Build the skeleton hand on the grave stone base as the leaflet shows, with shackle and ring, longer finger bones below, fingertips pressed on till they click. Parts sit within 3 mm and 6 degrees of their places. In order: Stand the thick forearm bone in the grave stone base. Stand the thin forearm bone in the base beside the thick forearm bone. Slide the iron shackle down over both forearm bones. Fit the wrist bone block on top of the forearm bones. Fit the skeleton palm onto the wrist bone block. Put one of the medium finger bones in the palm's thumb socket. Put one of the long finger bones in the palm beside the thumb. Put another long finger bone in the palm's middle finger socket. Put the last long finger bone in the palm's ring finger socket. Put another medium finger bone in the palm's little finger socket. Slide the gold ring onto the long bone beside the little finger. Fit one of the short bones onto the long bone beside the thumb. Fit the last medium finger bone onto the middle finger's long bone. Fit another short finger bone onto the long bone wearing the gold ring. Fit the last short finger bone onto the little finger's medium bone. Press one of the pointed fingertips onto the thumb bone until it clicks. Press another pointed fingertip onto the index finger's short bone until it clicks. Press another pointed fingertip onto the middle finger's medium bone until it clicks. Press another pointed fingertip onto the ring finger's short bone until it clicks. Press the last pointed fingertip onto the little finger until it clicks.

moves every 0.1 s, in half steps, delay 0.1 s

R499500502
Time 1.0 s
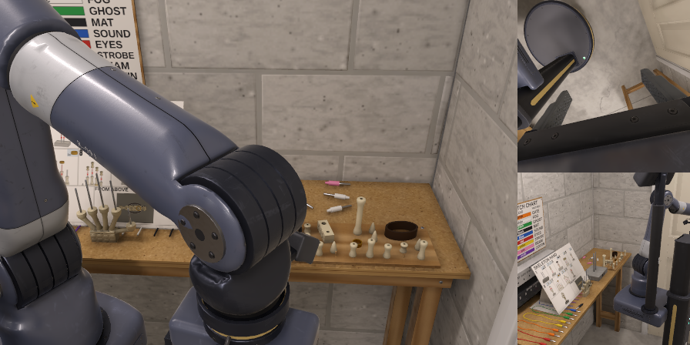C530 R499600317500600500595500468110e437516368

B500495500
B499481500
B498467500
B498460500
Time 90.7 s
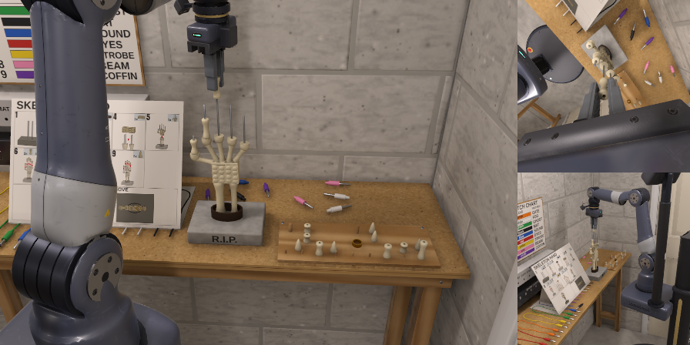C530 R480578477499600501542499591014e447517399

hold
hold
R501512498
R501526498
R500542500
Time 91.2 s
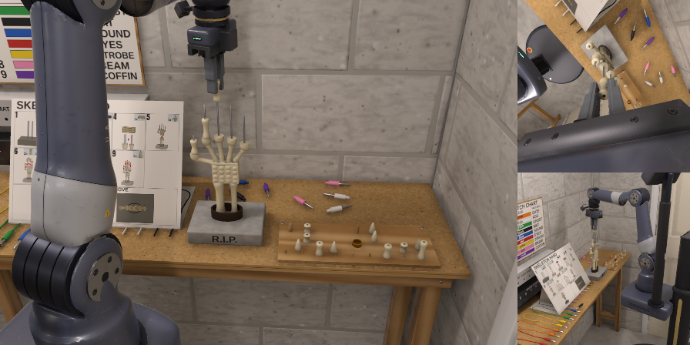C530 R480580477499600501542499591014e447517399

R500554500
R501560498
R501556498
R501546498
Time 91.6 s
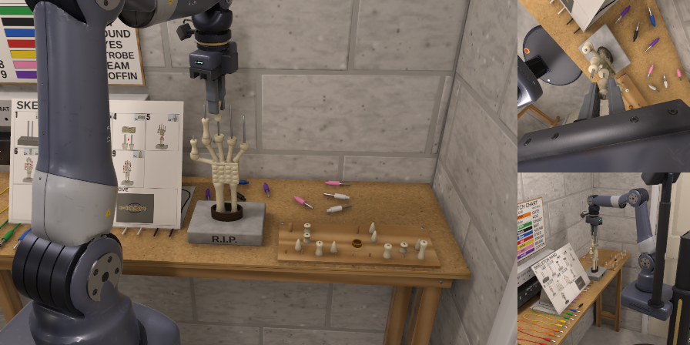C530 R480592477499600501542499591014e448518401

R501532498
R501522498
R501514498
hold
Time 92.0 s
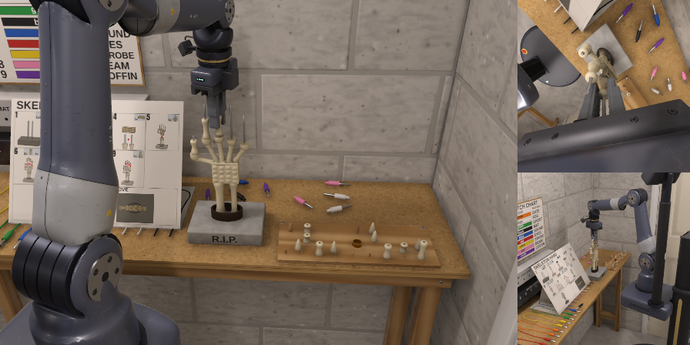C530 R480598477499600501542499591014e448518402

hold
R501500498500500500512
hold
hold
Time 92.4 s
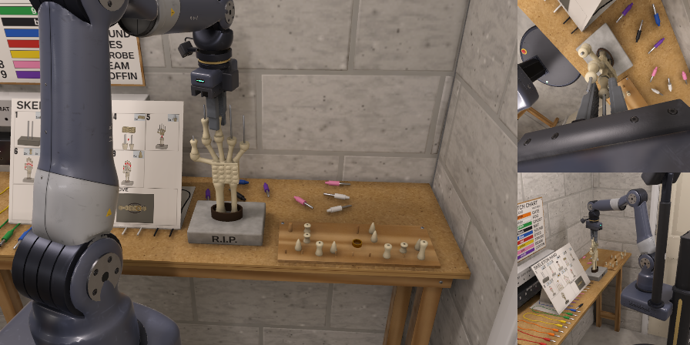C530 R480599477499600501542499591022e448518402

hold
hold
R500486500
R501468498
R505442497
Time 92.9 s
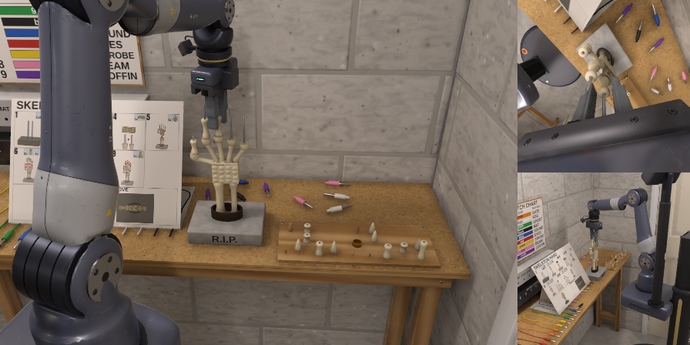C530 R480597478499600501542499591026e448518402

R517428493500502500500
R544436486500504500500
R572458478500506500500
R592488472500508500500
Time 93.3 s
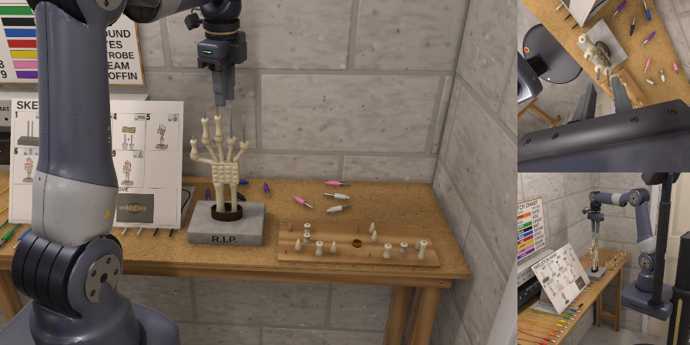C530 R487584476499600502544499590026e449518400

R604512469498508499500
R606530468498508499500
R604538469500510500500
R599542470500512500500
